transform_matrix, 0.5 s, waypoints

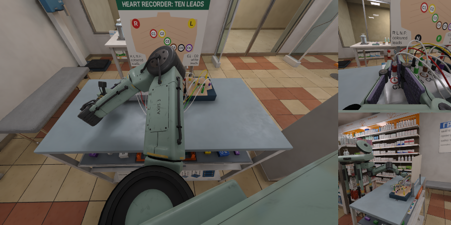R 811 25 974, 82 -57 -4, -57 -82 2, 11. Base. Camera 228 -27 1343, 60 -23 -76, -36 -93 0
matrix: 0.042 -0.574 0.818 0.811 -0.005 -0.819 -0.574 0.025 0.999 0.020 -0.037 0.974; gripper: 0.011
base: 0.000 0.000 0.000

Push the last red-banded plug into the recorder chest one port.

matrix: 0.042 -0.573 0.818 0.811 -0.006 -0.819 -0.573 0.025 0.999 0.020 -0.038 0.968; gripper: 0.000
